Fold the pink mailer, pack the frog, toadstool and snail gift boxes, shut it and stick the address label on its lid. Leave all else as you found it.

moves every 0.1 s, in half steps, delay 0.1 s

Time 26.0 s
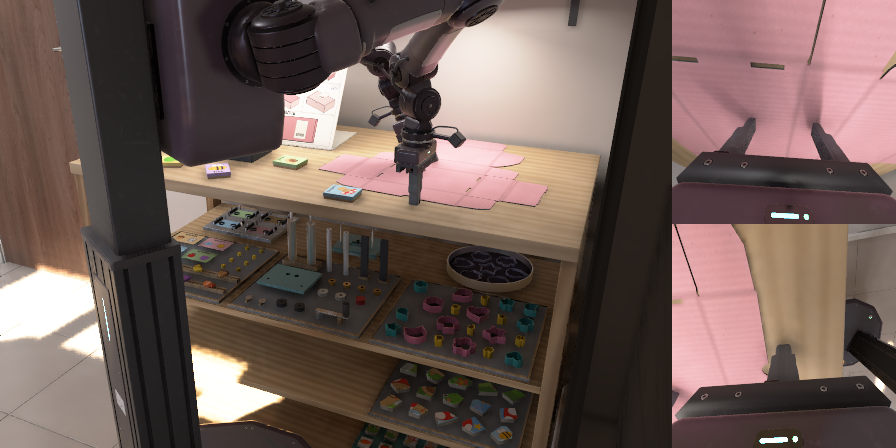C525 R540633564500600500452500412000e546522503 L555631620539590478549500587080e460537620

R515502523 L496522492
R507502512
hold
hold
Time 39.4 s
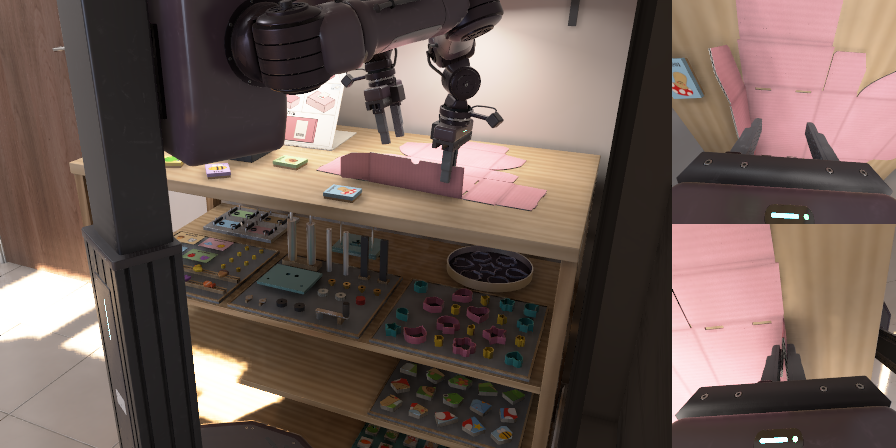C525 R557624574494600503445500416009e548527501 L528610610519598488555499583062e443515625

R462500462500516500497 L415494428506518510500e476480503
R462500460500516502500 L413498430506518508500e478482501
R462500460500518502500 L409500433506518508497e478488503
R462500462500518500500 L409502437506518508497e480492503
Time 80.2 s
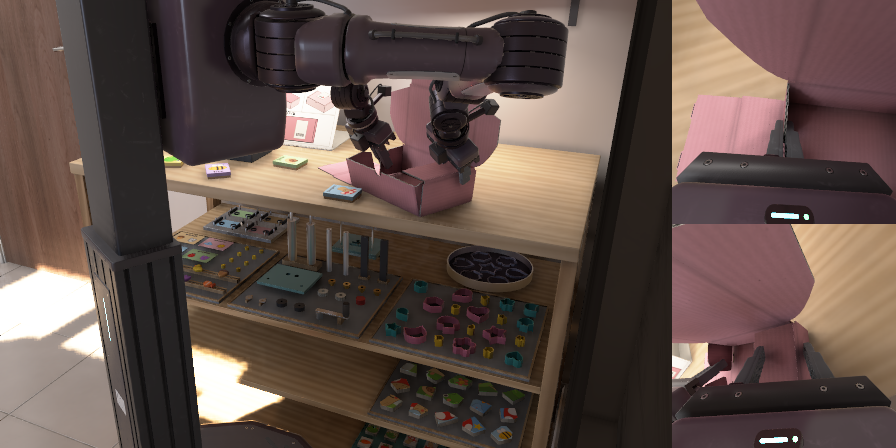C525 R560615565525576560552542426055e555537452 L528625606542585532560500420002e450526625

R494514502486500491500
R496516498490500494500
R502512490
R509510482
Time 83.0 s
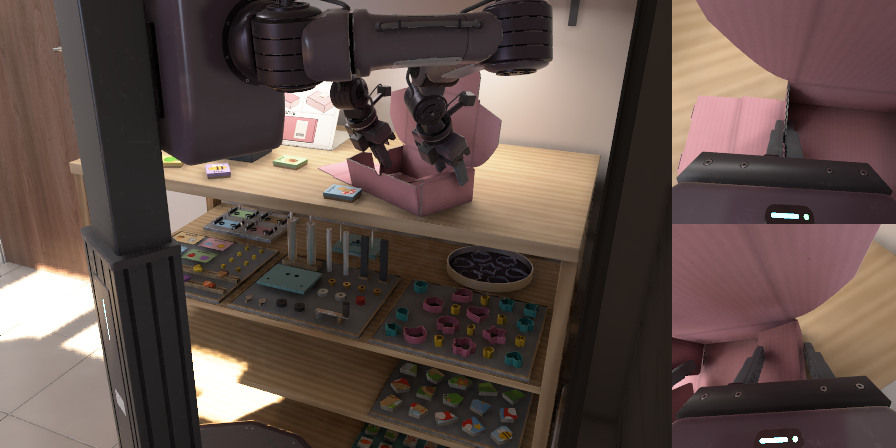C525 R559618566540582542558512420056e556534471 L528625606543585532559500420002e450526625

R516554467475502489500
R518556465478502495460
R502502500500500502500 L504502500500500500500
hold
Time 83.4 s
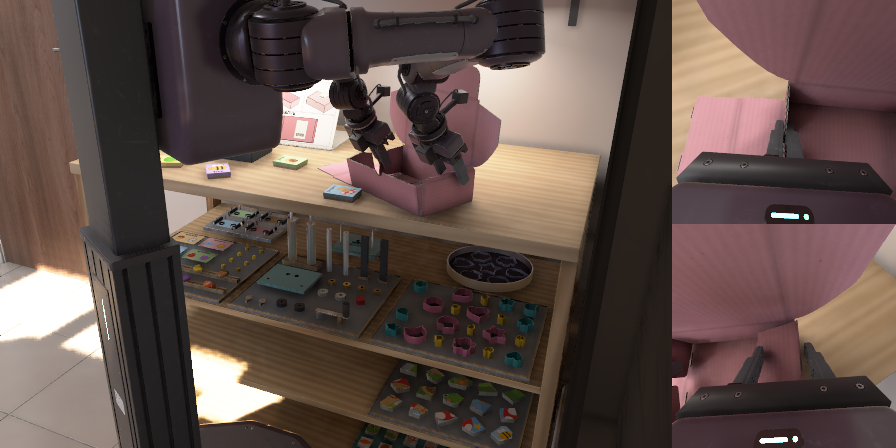C525 R559617566542581540559510420055e556534472 L528626606543584531559500419002e450526625

hold
hold
R500504498496500500505
hold
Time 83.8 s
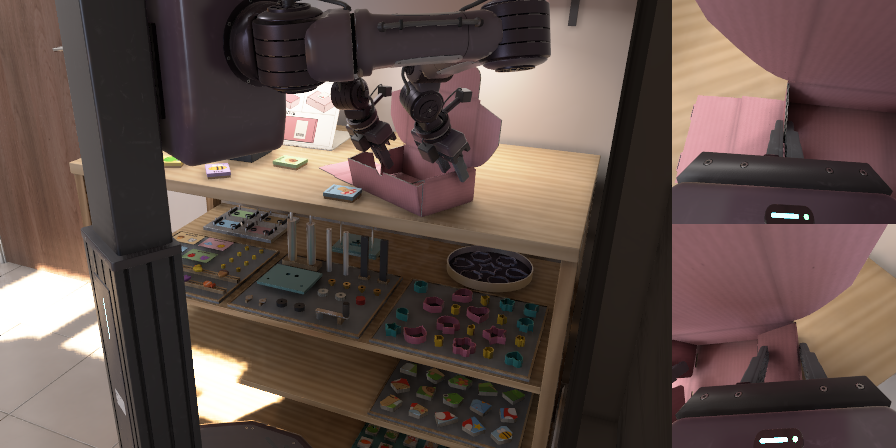C525 R561617565542581541558510419041e556534471 L529626606543584532560500420002e450526625

hold
hold
R496510500
hold
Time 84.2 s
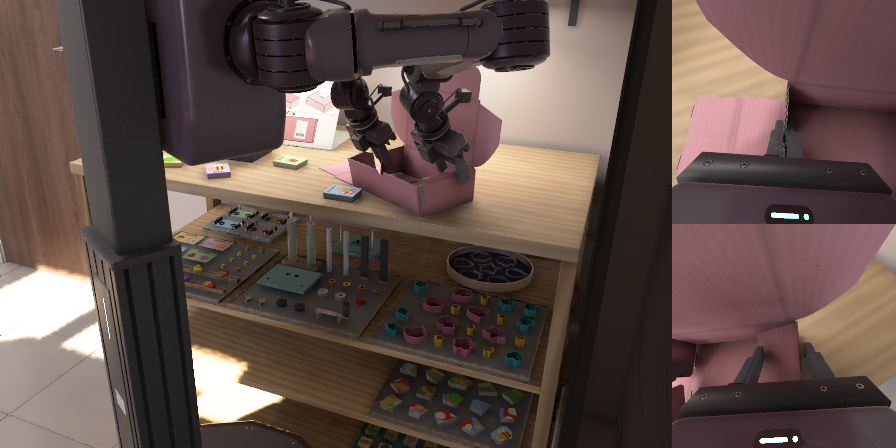C525 R560617566542581540558509419057e556534472 L529626606543584532559500419002e450526625

hold
R496506496496502502500
R496510496492502506500
R498510492496502508500
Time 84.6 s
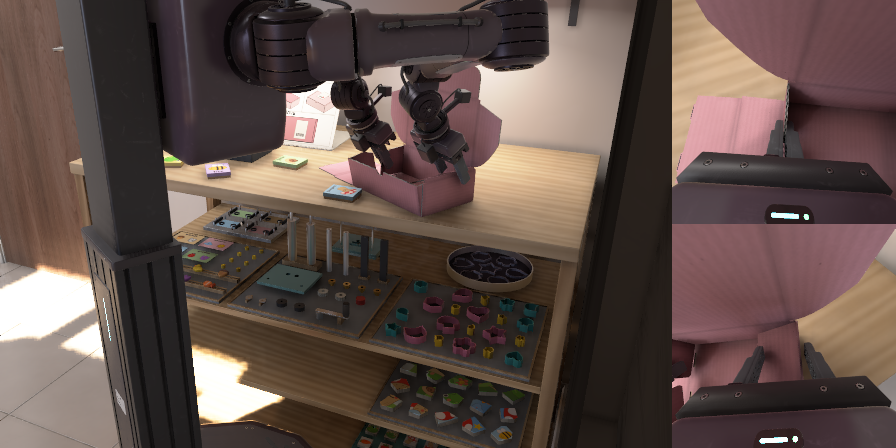C525 R560618566541583537558508419057e556534474 L529626606543584532559500419002e450526625

R503508486504500508500
R507506482510500508497
R509504478512500509500
R511502479510500508500
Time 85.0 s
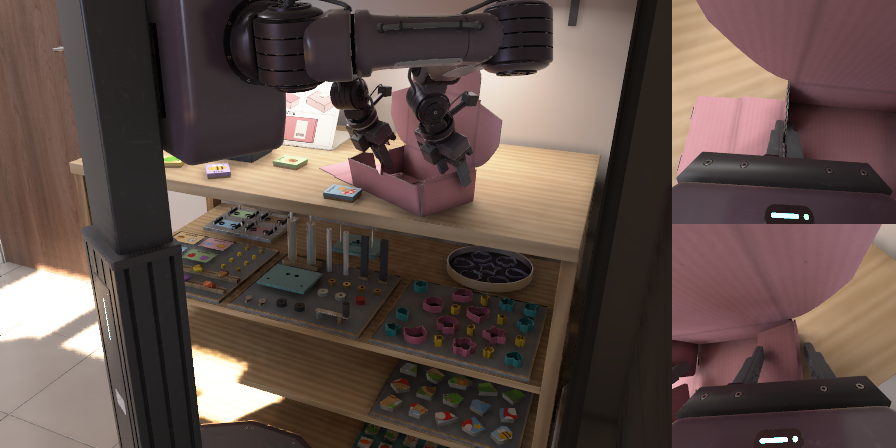C525 R561618564536582543557518420057e556535465 L529626606543584531559500419002e450526625

R511502481509500510500
R509502482511500511500
R507496486517502513500
R502490492519502515500
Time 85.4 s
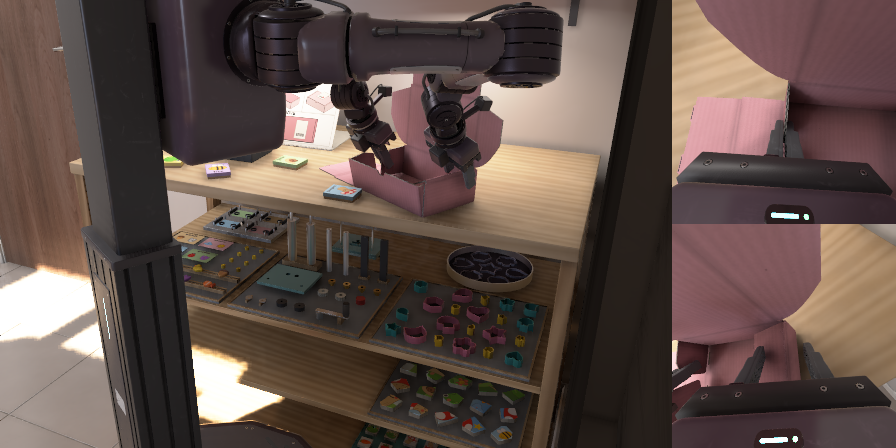C525 R563617561529580553554532422054e555537454 L529626606543585531558500419002e450526625

R502486496521500515500
R500484498521500515500
R500484498521500515500e490504459
R492488510515500511500
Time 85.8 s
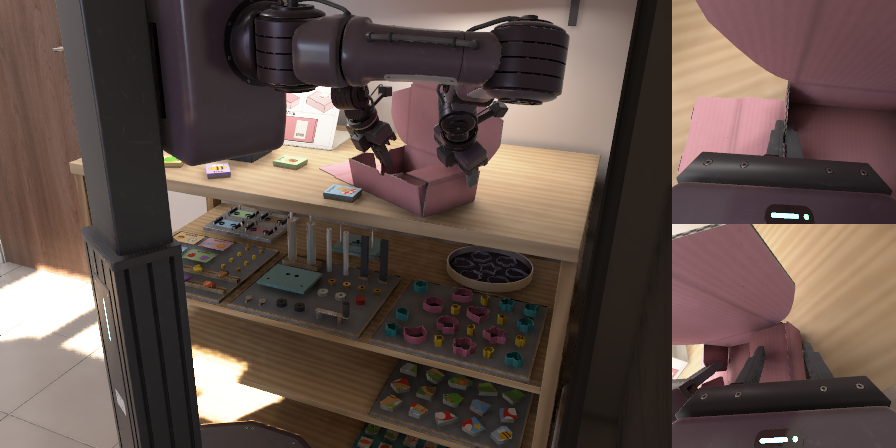C525 R563614560520573565549550429054e552539443 L529626606543585531559500419002e450526625

R481494525
R479502527496500496500
R487506515488500491500
R494512506483500487500
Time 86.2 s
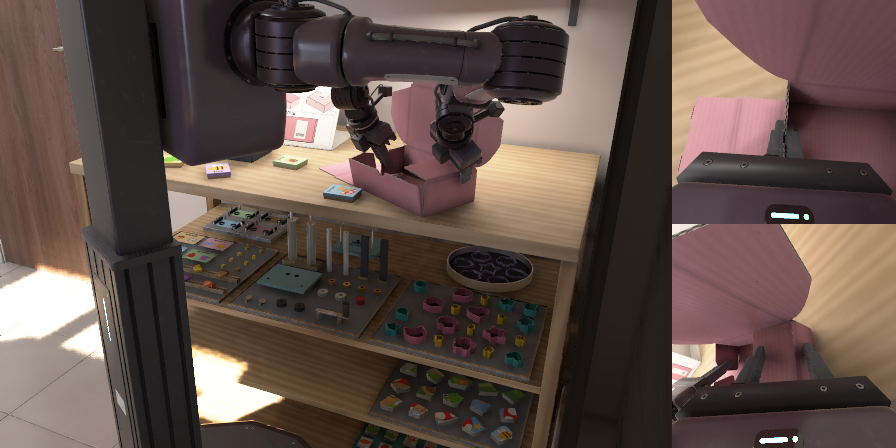C525 R560614565521574564550548428054e554539448 L529626606543585532559500419002e450526625

R496520504477500485500
R496524504475500483500
R496524504475500481500
R496526502473500481500
